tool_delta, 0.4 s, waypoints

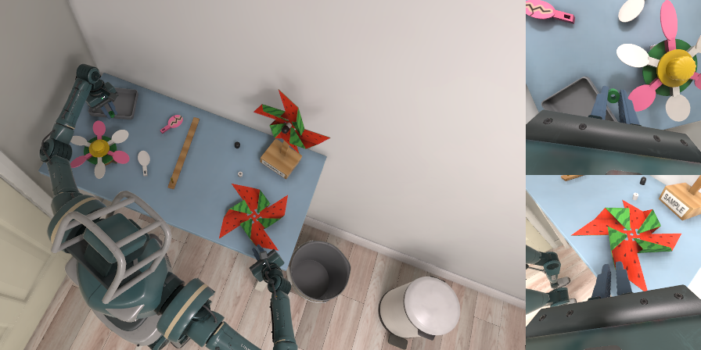R 111 1557 368, -30 62 72, 77 -28 57, 11. L -476 1501 888, 18 97 -19, -73 0 -69, 19. Base. Camera 1612, 8 92 39, 100 -8 0

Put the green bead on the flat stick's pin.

R500500500 L660490544508502471481 B500500500
